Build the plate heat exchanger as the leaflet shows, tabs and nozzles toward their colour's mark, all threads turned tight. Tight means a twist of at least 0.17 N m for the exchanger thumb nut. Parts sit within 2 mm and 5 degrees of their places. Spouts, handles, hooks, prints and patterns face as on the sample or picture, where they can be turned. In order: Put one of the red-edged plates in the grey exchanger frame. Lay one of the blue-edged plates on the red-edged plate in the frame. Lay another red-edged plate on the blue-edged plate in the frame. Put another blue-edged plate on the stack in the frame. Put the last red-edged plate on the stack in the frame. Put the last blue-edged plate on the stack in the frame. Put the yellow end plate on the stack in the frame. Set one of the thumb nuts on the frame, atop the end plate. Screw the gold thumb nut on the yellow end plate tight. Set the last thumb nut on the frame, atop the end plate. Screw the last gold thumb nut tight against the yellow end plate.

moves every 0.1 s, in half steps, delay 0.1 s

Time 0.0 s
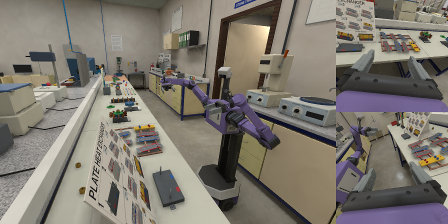C519 R503573610525532409403512478094e567567689 L565577483405531492493504600094e669623469

hold
R500496500 L500496500
R500488500e500490500 L500488500e500490500
R500476500e500476500 L500476500e500476500
R500464500e500462500 L500462500e500462500
R500450500e500450500 L501450502e500450500
R500438500e499442498 L501438502e497440499
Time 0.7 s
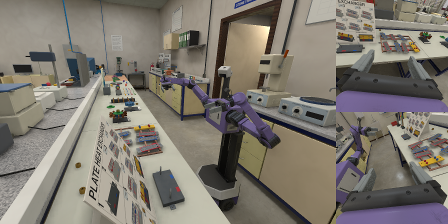C519 R503569610525532409403512478094e567563688 L565573483405531492493504600094e669618469

R500428500e501438497 L500428500e495432498
R500430500e501438497 L500430500e497432499
R500434500e500440500 L500434500e497436499
R500438500e500440500 L500438500e500440500
R501438502e500440500 L500440500e500440500
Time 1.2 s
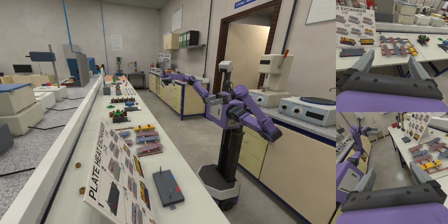C519 R503556610525533409403512478094e567552688 L565560483405531492493504600094e668606469

R501442502e500440500 L500442500e502442499
R500442500e500440500 L500440500e500442500
R500440500e500440500 L502440499e500440500
R500442500e500440500 L502442499e500442500
R500440500e500440500 L500442500e500442500
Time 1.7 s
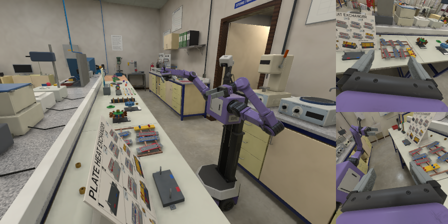C519 R503545610525532409403512478094e567540688 L565549483405531492493504600094e668594469

R500442500e500440500 L500442500e500442500
R500440500e500440500 L500440500e500440500
R500440500e500440500 L500438500e500438500
R500440500e500440500 L500440500e500440500
R500440500e501440502 L500440500e502440499
